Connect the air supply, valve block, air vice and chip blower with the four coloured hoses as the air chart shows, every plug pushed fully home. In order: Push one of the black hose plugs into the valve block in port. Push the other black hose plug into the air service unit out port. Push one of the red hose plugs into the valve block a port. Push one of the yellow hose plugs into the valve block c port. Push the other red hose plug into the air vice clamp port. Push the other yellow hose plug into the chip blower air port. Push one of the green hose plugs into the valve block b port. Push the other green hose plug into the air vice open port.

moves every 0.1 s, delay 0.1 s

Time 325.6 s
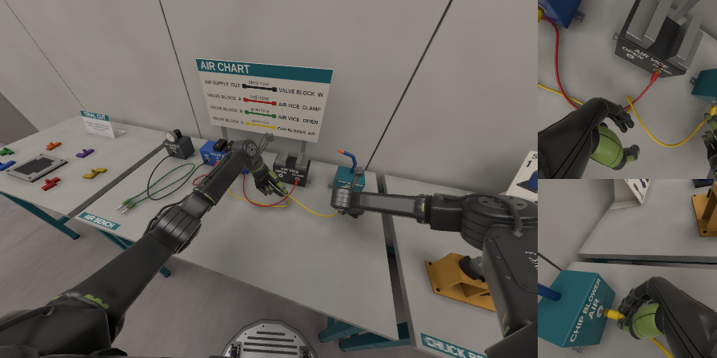C545 R583648369501567574590531471002t514536625i524555625m506551625r490541565l478539559e603574294 L515630363574550454519419444028t515475624i524432625m507432625r490459566l479460559e446599305

R505497517t502515496l501500499
R506498517t503516495i498493498m500497499r500500499l501500499
R504498514
R503497511t503519494i498492497m500496499r500500499l500500499
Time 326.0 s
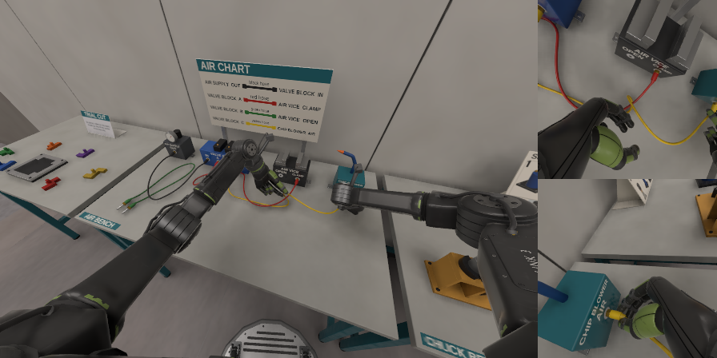C545 R584648373501568574591531471002t513536626i524556626m506550623r490541563l479539557e602574295 L515631363574549454519419444028t515475624i524432625m507432625r490459566l479460559e447599305

hold
Rt504521493i498491497m500495499r500500499l500500499
Rt504522493i498490497
Rt504523492i498490496r500501499
Rm499495498 L499500499500501500500
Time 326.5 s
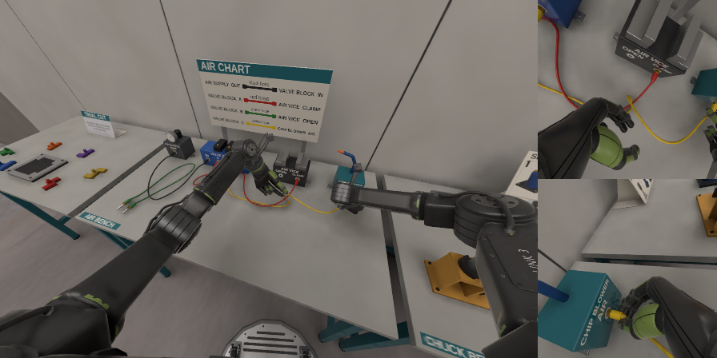C545 R584648373501568574591531471002t513535626i524556626m507549623r490540562l479540556e602574295 L515630364574550454519419444028t515475624i524432625m507432625r490459566l479460559e447599306

R502497508t503516495i498495498m499500500r500500501 L491498494503507501500
R501497504t503501498i500505499m500510502r500500502l500500502 L483497488505514503500
R500497501t502491499i501511500m501518503 L481496485506516504500
R500497498t503488499i500511499m500518502r500500502 L480495483506517504500e479499498
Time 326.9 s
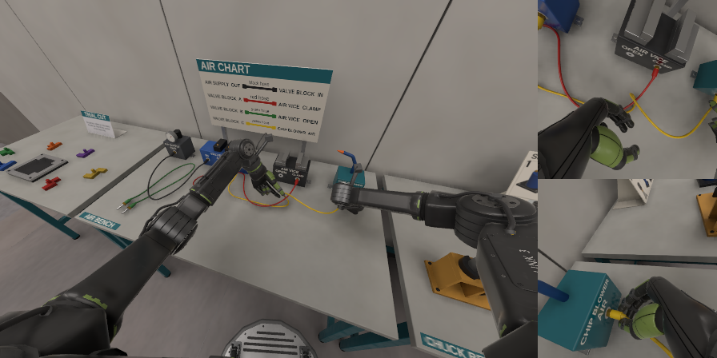C545 R584648373501567574591531471005t512536624i524559625m506554624r490541563l479539557e602574294 L510630359565554447513423438028t515475624i524432625m507432625r490459566l479460559e441600304

R499496494t503488500i499509500m500511501r500500502l500500502 L480494482506517503500e475494500
R497493492t501495500i499504500m500503500 L479494481507517503500e476494500
R495484488t500499500i500501500r500499501 L479494481507517504500e480496498
R494475485t500501500r500499501 L479495482506517504500
